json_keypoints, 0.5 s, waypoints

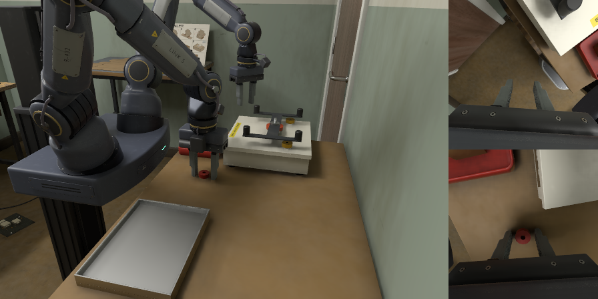R 372 -131 864, 0 0 -100, 100 -10 0, 42. L 411 258 943, 0 0 -100, -71 -70 0, 38. Base. Camera 572 -795 1254, -20 88 -43, 97 22 1
{"right": {"points": [371.9, -130.9, 983.7, 341.4, -127.8, 863.7, 402.6, -133.7, 863.7]}, "left": {"points": [410.6, 258.2, 1063.0, 390.1, 237.8, 943.0, 431.4, 278.2, 943.0]}, "base": [0.0, 0.0, 0.000]}

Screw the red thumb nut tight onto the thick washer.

{"right": {"points": [372.2, -130.4, 983.3, 359.9, -129.2, 863.3, 384.3, -131.5, 863.3]}, "left": {"points": [410.5, 258.2, 1063.1, 390.0, 237.8, 943.1, 431.2, 278.2, 943.0]}, "base": [0.1, 0.1, 0.000]}
